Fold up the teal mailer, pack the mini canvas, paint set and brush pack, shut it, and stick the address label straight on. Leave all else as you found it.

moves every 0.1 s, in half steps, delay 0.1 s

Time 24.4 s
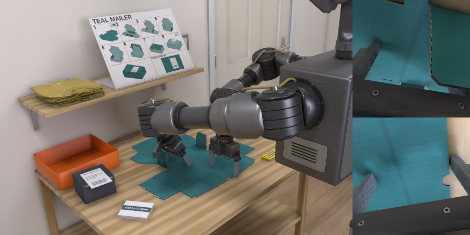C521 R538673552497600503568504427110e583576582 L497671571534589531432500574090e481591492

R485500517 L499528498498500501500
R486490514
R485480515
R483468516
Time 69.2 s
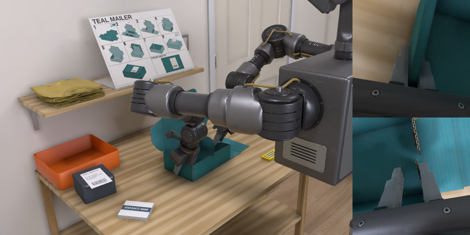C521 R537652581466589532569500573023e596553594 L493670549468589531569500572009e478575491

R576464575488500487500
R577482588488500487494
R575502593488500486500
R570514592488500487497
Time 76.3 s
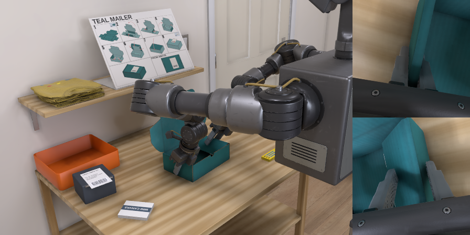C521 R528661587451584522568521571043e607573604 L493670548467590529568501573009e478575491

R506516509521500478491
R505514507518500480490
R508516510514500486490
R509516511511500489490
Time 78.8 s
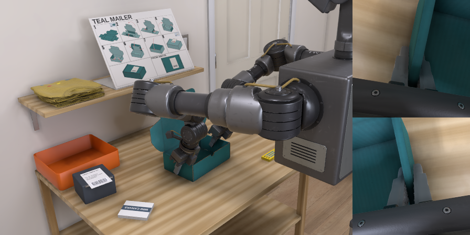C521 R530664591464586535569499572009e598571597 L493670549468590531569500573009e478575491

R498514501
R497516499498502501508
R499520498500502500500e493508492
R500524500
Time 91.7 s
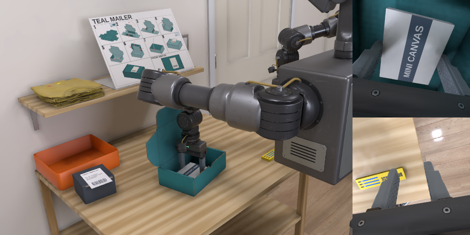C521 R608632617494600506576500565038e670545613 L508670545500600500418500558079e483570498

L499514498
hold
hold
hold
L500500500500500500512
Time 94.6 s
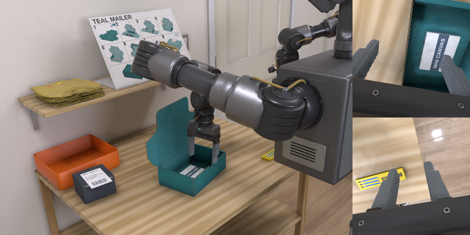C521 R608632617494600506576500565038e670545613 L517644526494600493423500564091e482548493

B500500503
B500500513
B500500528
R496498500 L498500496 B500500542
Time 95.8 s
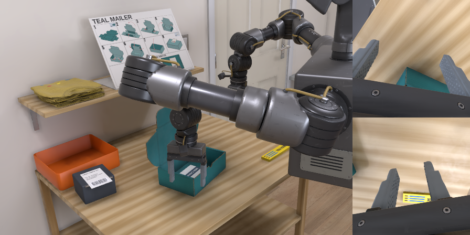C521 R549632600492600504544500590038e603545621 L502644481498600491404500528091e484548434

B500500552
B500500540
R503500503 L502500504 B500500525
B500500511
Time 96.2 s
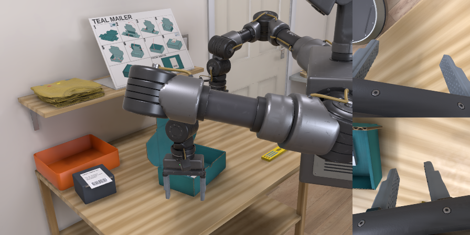C521 R531632589492600503531500595038e585545618 L501644465499600491401500514091e489548418

R504500505 L502500506500502500500
hold
hold
hold
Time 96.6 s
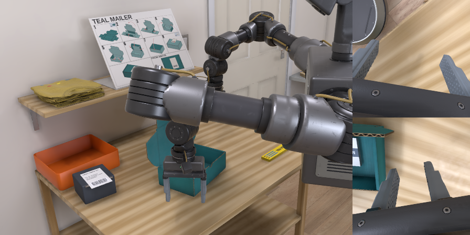C521 R530632589492600502530500595038e584545618 L501645464499600491401500514091e489548418

hold
R515500520505514511503 L498476496500524500500
R527504545510530524510 L498456490500552500500
R529530577517550536500 L494450481500576500500
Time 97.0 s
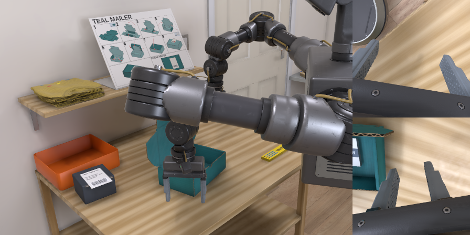C521 R531632591488599505535500594043e590547621 L501643464498600491402500522091e490545417

R517556595524560542508 L494464470500586500500
R492570607527560541500 L487478458500592500500e507474448
R466566613530554535509 L481484447502594499500e509476432
R450554615529548529500 L478486442500594500500
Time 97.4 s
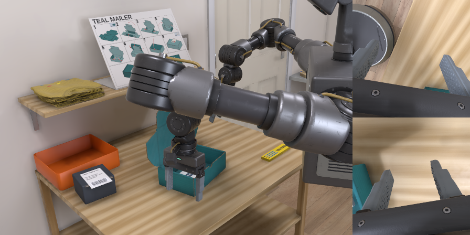C521 R534641606471593523563500578056e598555625 L500636459494600493424500565091e491540411

R441546615530542525508e451534490 L480484441500594500500
R433536611528540521500 L484486446500592500500
R426532610529538518505e426546478 L485488452500592500500
R422526601528536517500 L487492462500592500500
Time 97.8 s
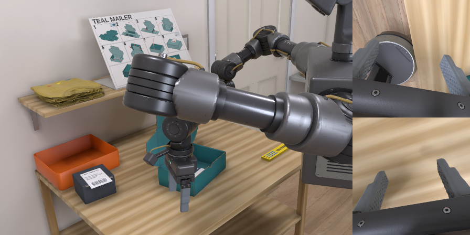C521 R522651630467579551584500554078e587564623 L496633447491600499483500599091e493538392

R425526591528536515500 L489494474500586500500
R427522586531538513500 L496496484500558500500
R435520578532540511500 L498498494500526500500
R446520569532536509500
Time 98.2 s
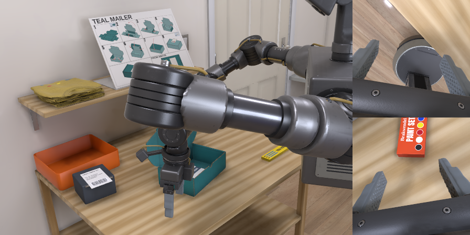C521 R510655646474568569594500535078e575571617 L494632443492600502528500596091e495539386

R462520554526530507500
R481514532517518504500
R492504512 L502498499500500500500
hold
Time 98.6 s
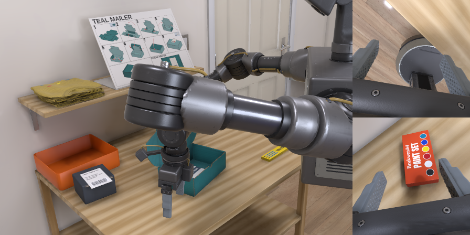C521 R502659657487554583599500515078e560581606 L494632443492600502530500595091e495539385

hold
hold
hold
hold
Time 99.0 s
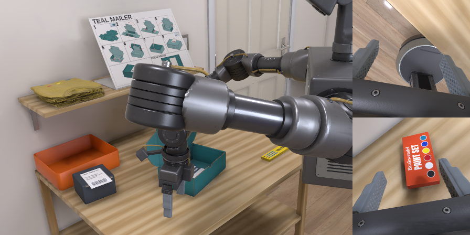C521 R502658657487553584599500515078e559581605 L494632443492600502531500595091e495539385

R497500497
hold
L500502500
hold
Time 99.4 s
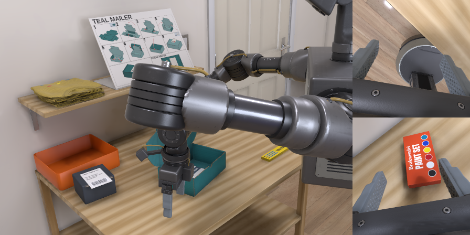C521 R502658657487553584599500515078e559581605 L494632443492600502531500595091e495539385

hold
hold
R506510526500502500500
R510522552
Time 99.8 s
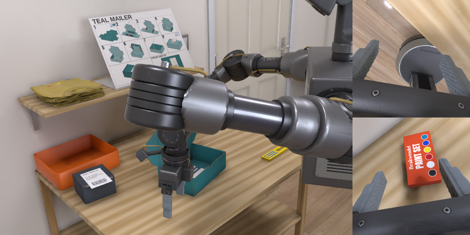C521 R502659658487553584599500515078e559582605 L494632443492600503531500595091e495539385

R513540564500504500500
R509550553
R505552533
R502540516
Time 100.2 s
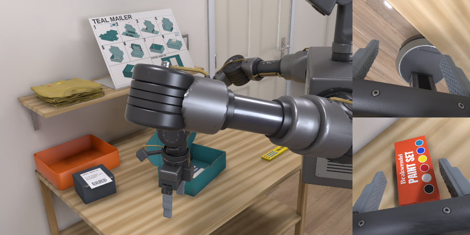C521 R504667668489553584599500513078e559589604 L494632443492600502531500595091e495539385

R500522504
hold
hold
R500500500500500500471
hold
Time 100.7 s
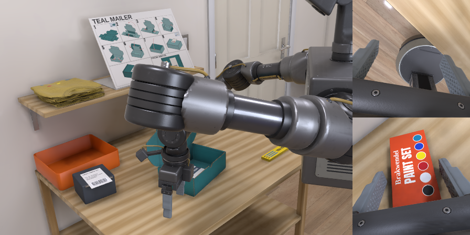C521 R504670669489553584599500513078e559591603 L494632443492600502531500595091e495539385

hold
hold
hold
hold
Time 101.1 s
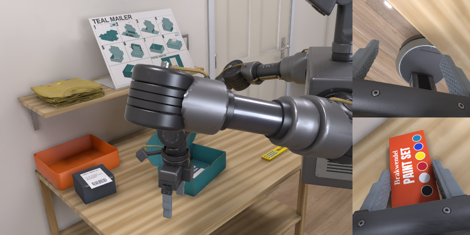C521 R504670669489553584599500513060e559591603 L494632443492600502531500595091e495539385

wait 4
R503500501
hold
hold
hold
R504480498498490501500
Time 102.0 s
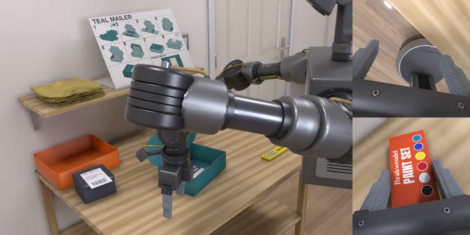C521 R504670669489553584599500513060e559591603 L494632443492600502531500595091e495539385

R506462493496476500500e554444558
R514452486493460499500e595428584
R522456474490450497500e623432590
R536458457490442496500e650444586 L502498499
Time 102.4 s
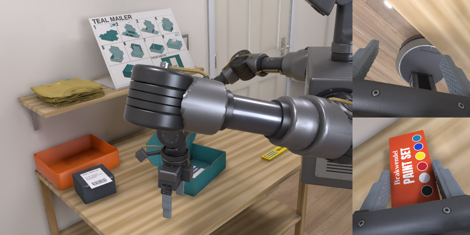C521 R505664667476556579595499530060e567583611 L494632443492600503531500595091e495539385

R545460436488438496500e667458575
R557460412489438494500e675474563
R564456396490438496500
R566456382491438493500
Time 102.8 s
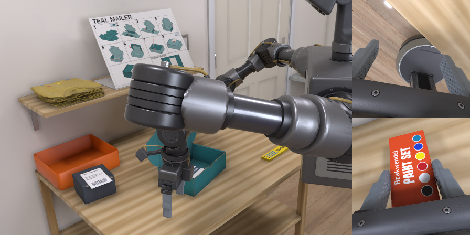C521 R516656652449564558574499567060e604574627 L494632443492600502531500595091e495539385

R564460377493442494500
R558464373494446491500
R553468370494450491500
R548468368494450491500
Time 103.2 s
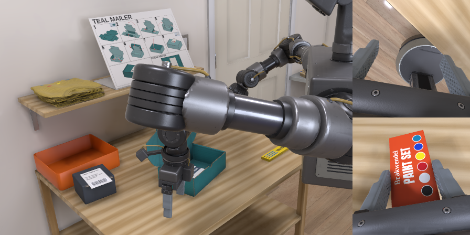C521 R528649629436569534546499589060e625572629 L494632443492600502531500595091e495539385

R545470367495452493500
R537472375497454493500
R528474383497458493500
R519478393499462492500
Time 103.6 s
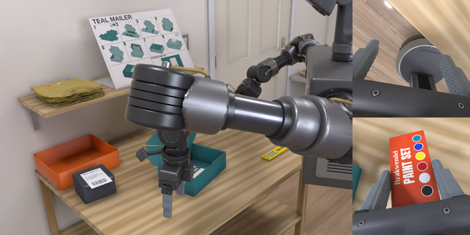C521 R535644605432573513519500598060e633571628 L494632443492600502531500595091e495539385

R513480400499464492500
R509480401499462492500e468482507
R504478403500462494500
R496478400501460493500
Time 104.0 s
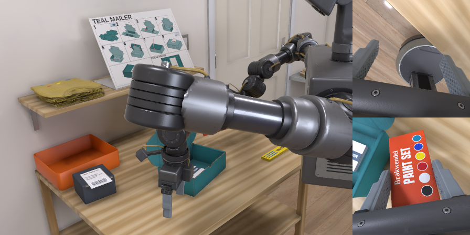C521 R537641587435576497495500600060e628569629 L494632443492600502531500595091e495539385

R491480398501458491500
R478478392503452490500
R466478391503446490500e381458488
R452478392504438490500
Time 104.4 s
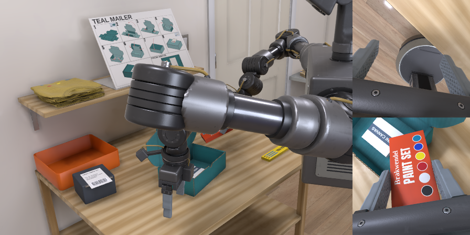C521 R534637567443580479465500594059e611563628 L494632443492600502531500595091e495539385

R439478398505430487500
R428480415508428488500
R425486433509430490500
R427492452508446493500e396472452
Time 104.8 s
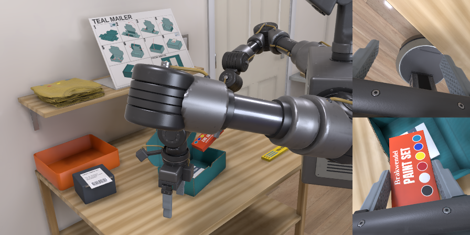C521 R521634551464585462428500569059e586555621 L494632443492600502531500595091e495539385

R433502467505464496500e415480455
R447520481502482499500
R462536492
R480532499
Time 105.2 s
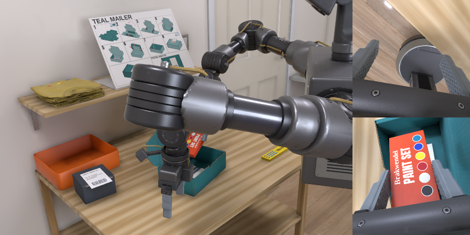C521 R510637546473587458417500555059e572555614 L494632442492600503531500595091e495539385

hold
hold
R502498499
hold
